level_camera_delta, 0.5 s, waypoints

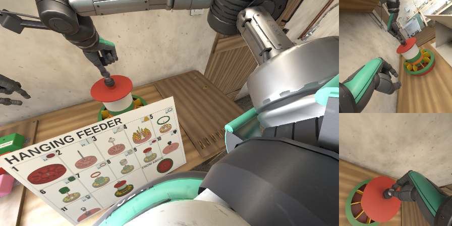R -221 244 360, 0 100 0, -17 0 99, 0, tips 15 44 125, 24 50 126, 6 44 68, -10 41 61, -21 40 55. L -475 279 259, 25 94 22, -71 33 -63, 6, tips 15 -32 125, 16 -62 126, 6 -44 74, -10 -40 66, -21 -39 60. Base. Head -31 50. Camera 518, 2 80 60, 100 -3 0

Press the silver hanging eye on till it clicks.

R499499500500500500500t499512496i495490496m500500499r500501498l500500499 L500500500500500500501t500500500i500500500m500500501r500500500l500500500 B500500500
